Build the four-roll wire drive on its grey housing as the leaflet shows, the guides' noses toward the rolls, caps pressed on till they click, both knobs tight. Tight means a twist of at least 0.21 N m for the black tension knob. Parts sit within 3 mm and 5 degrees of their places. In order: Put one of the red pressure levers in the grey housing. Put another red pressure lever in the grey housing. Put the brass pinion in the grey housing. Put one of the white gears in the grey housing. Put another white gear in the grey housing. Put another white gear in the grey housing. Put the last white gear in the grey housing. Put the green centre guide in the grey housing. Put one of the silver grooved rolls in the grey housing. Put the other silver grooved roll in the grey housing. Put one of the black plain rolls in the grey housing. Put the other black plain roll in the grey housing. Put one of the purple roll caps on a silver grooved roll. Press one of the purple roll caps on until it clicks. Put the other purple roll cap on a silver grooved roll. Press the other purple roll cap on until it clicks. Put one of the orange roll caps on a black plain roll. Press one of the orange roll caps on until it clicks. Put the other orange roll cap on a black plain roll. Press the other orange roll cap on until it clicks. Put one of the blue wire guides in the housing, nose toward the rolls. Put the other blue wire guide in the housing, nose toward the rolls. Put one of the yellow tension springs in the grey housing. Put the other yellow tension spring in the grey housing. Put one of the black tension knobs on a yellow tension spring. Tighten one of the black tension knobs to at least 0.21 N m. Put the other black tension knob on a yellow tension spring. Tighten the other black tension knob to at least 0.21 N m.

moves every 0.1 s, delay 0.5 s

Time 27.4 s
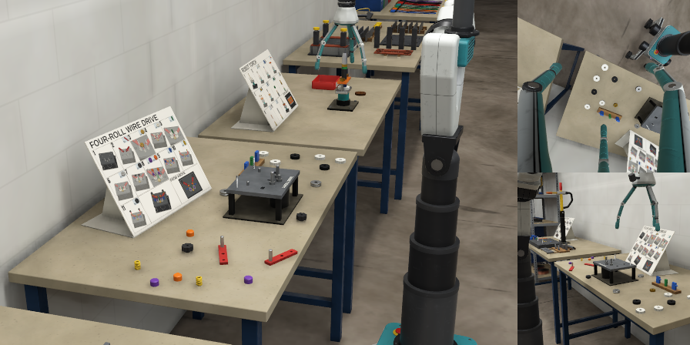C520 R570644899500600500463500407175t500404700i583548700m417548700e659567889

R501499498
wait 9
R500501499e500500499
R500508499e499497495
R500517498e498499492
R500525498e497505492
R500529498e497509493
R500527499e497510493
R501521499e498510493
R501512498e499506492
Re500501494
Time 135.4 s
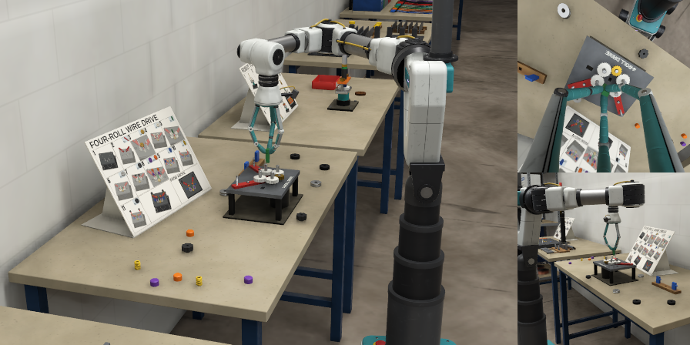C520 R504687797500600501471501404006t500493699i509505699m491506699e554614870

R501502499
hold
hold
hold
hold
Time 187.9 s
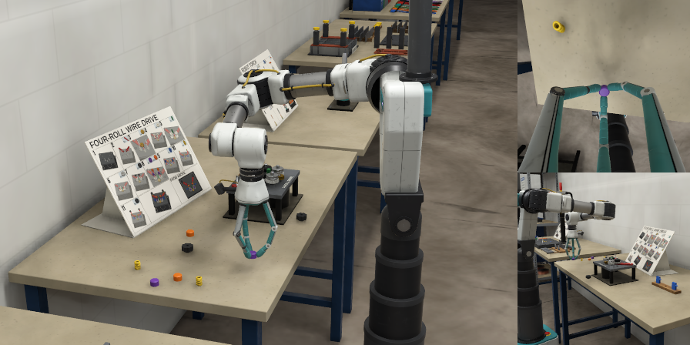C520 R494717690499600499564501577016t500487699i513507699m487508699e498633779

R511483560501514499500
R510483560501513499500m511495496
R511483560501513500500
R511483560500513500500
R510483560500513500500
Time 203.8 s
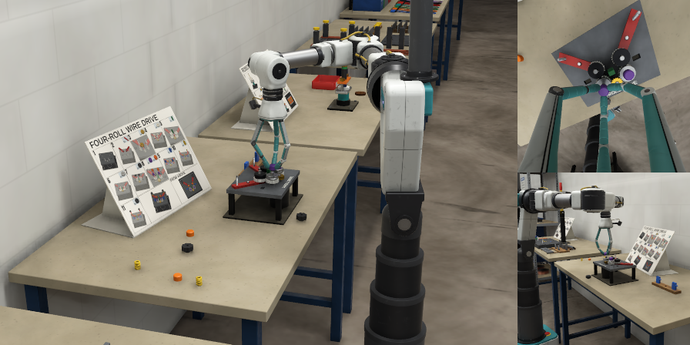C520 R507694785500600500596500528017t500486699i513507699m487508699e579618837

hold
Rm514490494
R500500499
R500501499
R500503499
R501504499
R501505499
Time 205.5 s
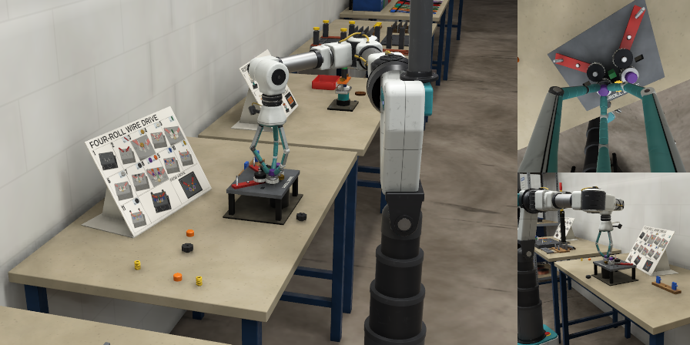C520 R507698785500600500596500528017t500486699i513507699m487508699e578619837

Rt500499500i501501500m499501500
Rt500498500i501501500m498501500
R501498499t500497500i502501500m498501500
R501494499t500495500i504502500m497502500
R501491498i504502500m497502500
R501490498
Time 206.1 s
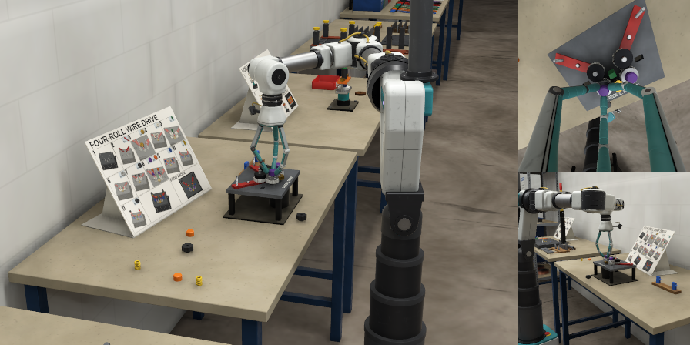C520 R507698785500600500596500528020t500484699i514508699m485508700e578619837

R501491498t500499500
hold
R501496499
hold
hold
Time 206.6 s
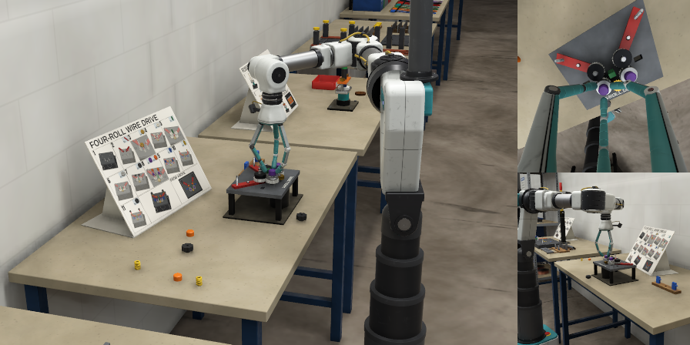C520 R507696785500600500596500528030t500478699i518510699m481511700e578619837

hold
Rt500505500i496498500m505497500
R500500498t500511500i491495500m510494500
Rt500512500i491495500m510494500
R501501499t500502500i497499500m504498499
R501500499t500506498i492495498m509495497
R501500499t500502500i497498500m501499500
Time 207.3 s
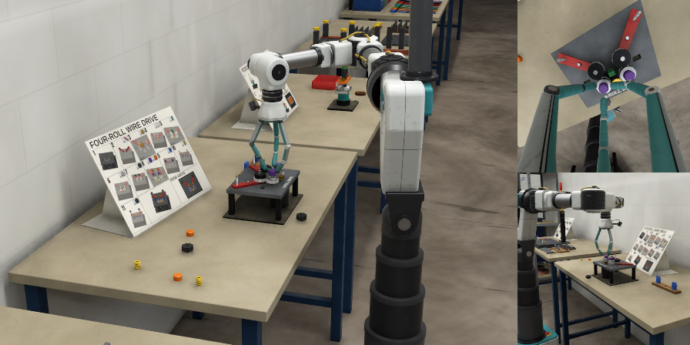C520 R507694785500600500596500528031t500478699i519511699m481511700e579619837

R501503498t500503499i497498499m503498499
R501506498t500499501i501501501m498501501
R501507499t500502500i497499500m503498500
R501508499t500506498i492496498m507496498
Rt500509496i487493495m512493495
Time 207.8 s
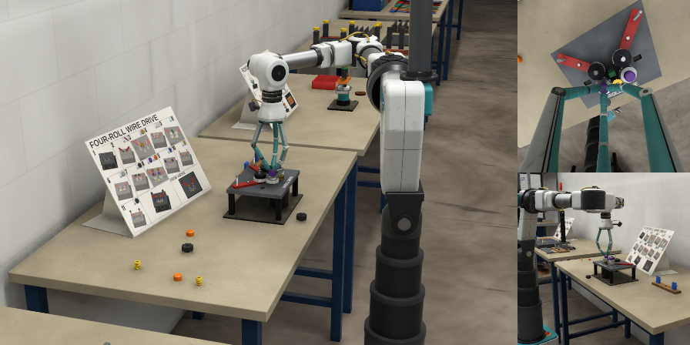C520 R507695785500600500596500528007t500489699i509505699m493504698e578619837

Rt500505498i493496498m506496498
Rm505497499
hold
hold
R501498499t500503499i496498499m503498499
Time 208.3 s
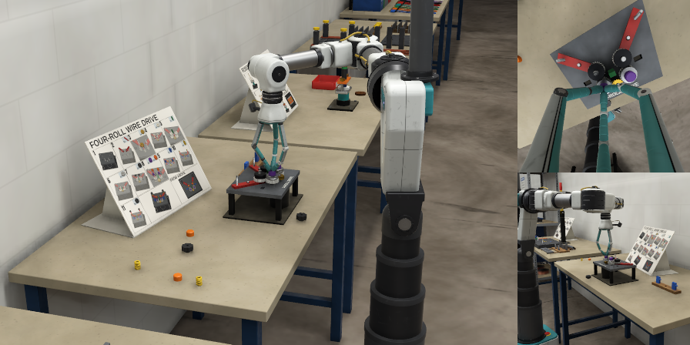C520 R507696785500600500596500528001t500492699i507503698m495503698e578619837

R498490497t500496500i503502501m496502501
R488486489500499499500t500489501i510507502m489507502
R477486480500497500500t500487502i512508502m487508502e469496497
R465493472500496500500t500492501e453496492
R457500467500496500500e445497488
R454506464500496500500e442501484
R453511464500495500500e442502480
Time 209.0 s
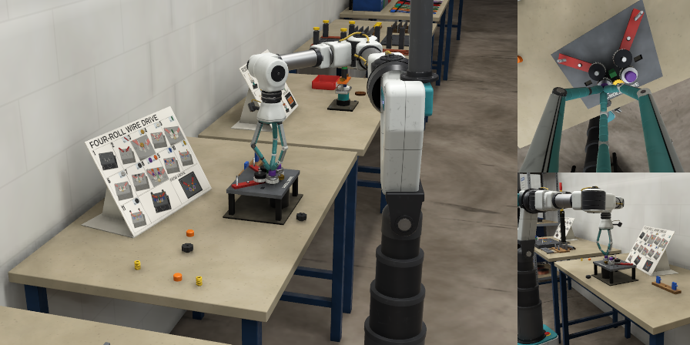C520 R506694785500600500596500528004t500490698i507504698m494503698e578619837

R455517465500495501500
R456521466500495501500
R458525467500496501500
R459528468500496501500
R460531469500495501500
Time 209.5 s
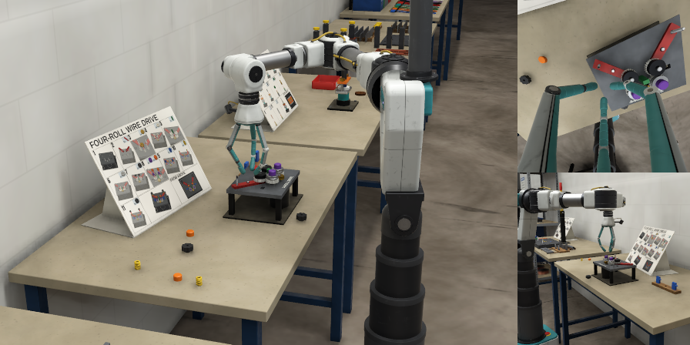C520 R489694772501600500594499534028t500479699i518510699m482510699e556618833

R460531470500495501500
R463530471500495501500
R466529473500496502500
R471526477500497502500
R477522481500498501500
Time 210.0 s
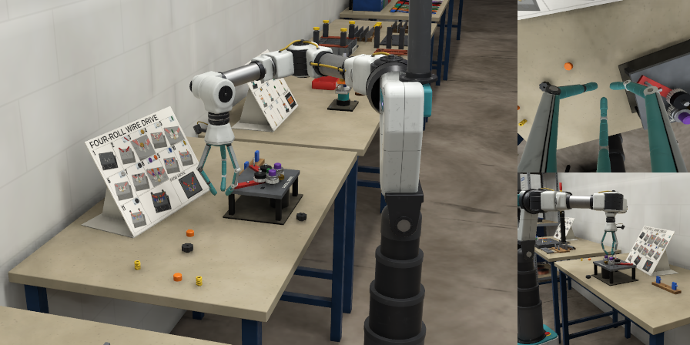C520 R468705757501600500591499541028t500479699i518510699m482510699e532621821

R484518487500498501500
R491515491
R496511496
R499507498
hold
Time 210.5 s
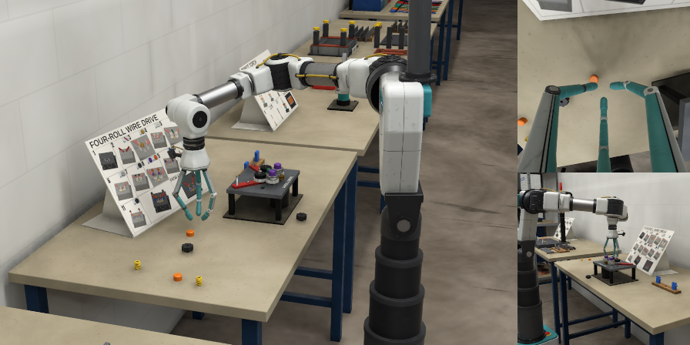C520 R452718746501600500588499547028t500479699i518510699m482510699e516628807

R501501499
hold
hold
hold
R500503498
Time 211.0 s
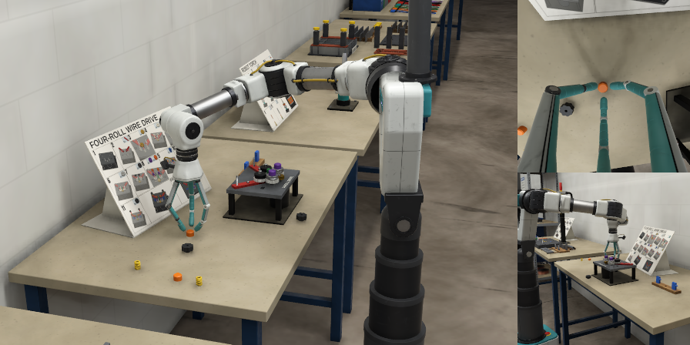C520 R448724743501600500588500548028t500479699i518510699m482510699e512632802

R500507498
R500508498
R500505499
hold
R501500500
hold
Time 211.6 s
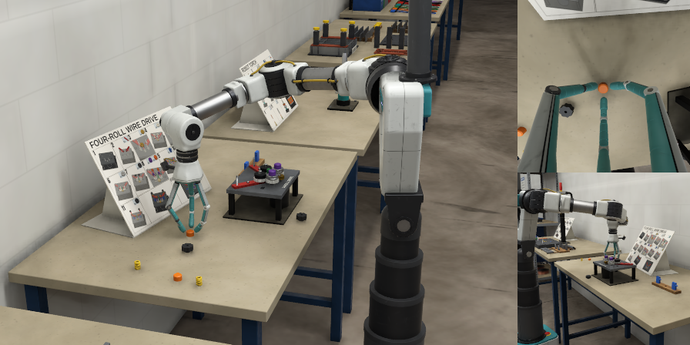C520 R448726743500600500588500548028t500479699i518510699m482510699e512632802

hold
R501499499t500505500i496497500m504497500
hold
Rt500505500i496498500m504498500
Rt500505500i496498500m504498500
Rt500502499i497498499m503499499
Rt500505498i492495497m508495497
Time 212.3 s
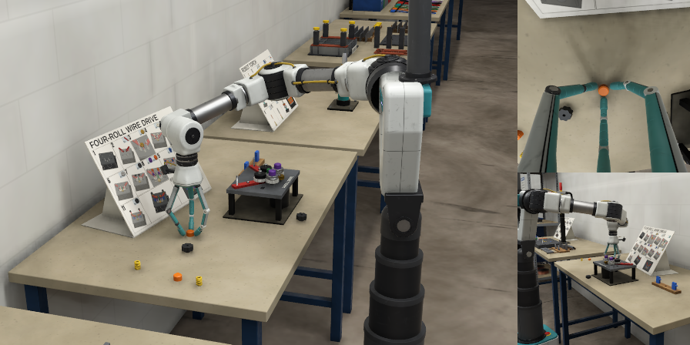C520 R448728743500600500588500548028t500479699i518510699m482510699e512634801

Rt500509496i487492494m513492494
Rt500510496i486492494m514492494
R502495500500501500500i486493495
R503489501500502500500t500509497
R507480507500506500500
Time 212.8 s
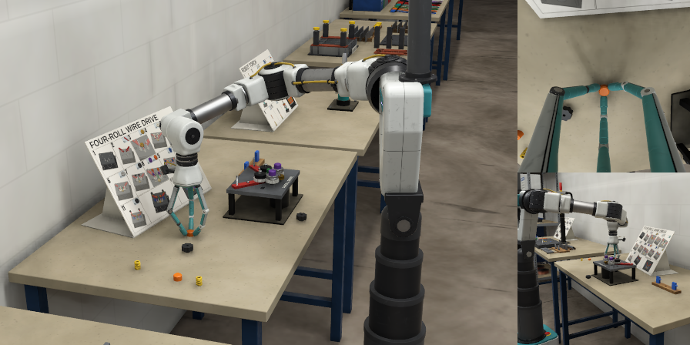C520 R448728743500600500588500548019t500485700i514508700m486508700e512634801

R514472514500511500500
R523465523500517500500e523481527
R531461531500522500500
R535458537500525500500
R537459539500526499500
